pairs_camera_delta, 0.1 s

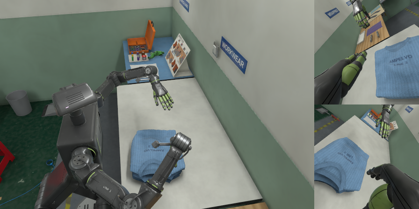R 82 241 1126, 2 79 61, -2 -61 79, 96, tips 15 -12 123, 21 106 124, 4 106 126, -13 107 122, -28 105 102. L 16 4 1480, 10 86 50, -46 -40 79, 30, tips 55 -104 74, 27 -144 97, 4 -154 102, -17 -145 98, -40 -124 85. Base. Camera 1173, -2 -79 -61

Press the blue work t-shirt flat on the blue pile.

R: position x=+0 y=+0 z=+0 thumb thumb_x=+0 thumb_y=+0 thumb_z=+0 index index_x=+0 index_y=+0 index_z=+0 middle middle_x=+0 middle_y=+0 middle_z=+0 ring ring_x=+0 ring_y=+0 ring_z=+0 little little_x=+0 little_y=+0 little_z=+0 | L: position x=+7 y=-22 z=+5 rotation rx=+1.9 ry=+3.0 rz=+3.5 thumb thumb_x=+0 thumb_y=+0 thumb_z=+0 index index_x=+0 index_y=+0 index_z=+0 middle middle_x=+0 middle_y=+1 middle_z=+0 little little_x=+0 little_y=-1 little_z=-1 | base forward=+0 left=+0 turn_left=+0.0
